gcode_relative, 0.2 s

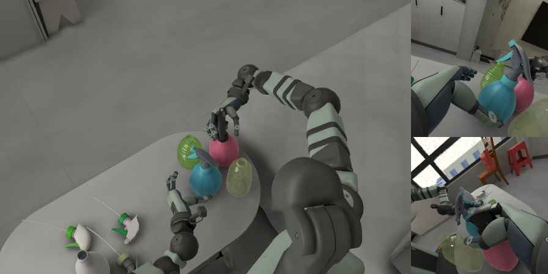R 438 -322 574, -74 65 -19, 68 71 -18, 48, tips 13 9 104, 20 66 105, 5 73 103, -8 34 55. L 421 -162 519, 10 -92 -37, -99 -11 0, 81, tips 13 20 98, 18 -98 99, 4 -99 100, -10 -99 97. Camera 42 234 1624, 35 -41 -84, -76 -65 1

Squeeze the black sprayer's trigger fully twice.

T1 G91 G1 X0.0 Y0.0 Z0.0 A0.0 B0.0 C0.0 S67.9
T1 M100 (thumb) -0.1 -7.0 0.1
T1 M100 (index) -0.2 7.1 0.3
T1 M100 (middle) 1.1 1.4 2.0
T1 M100 (ring) 0.0 -0.6 -1.4
